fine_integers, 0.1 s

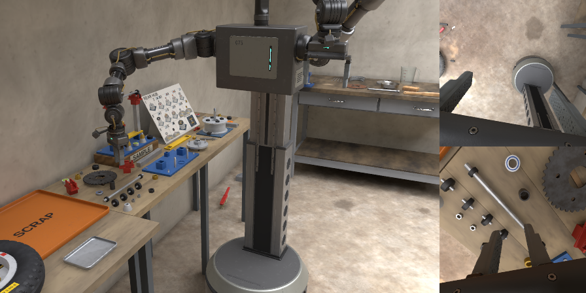R 496 -452 137, 0 0 -100, -42 -91 0, 33. L 451 374 540, 0 0 -100, 0 -100 0, 110. Base. Camera 1690 641 785, -83 -43 -35, -46 89 0
49650,-45185,13681,30659,-6730,-56,3273,45085,37381,54032,-31413,-7,32,11000,0,0,0

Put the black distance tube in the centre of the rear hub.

49544,-45167,13754,30675,-6741,-27,3273,44930,37423,54076,-31416,-12,10,11000,1773,-2,-31
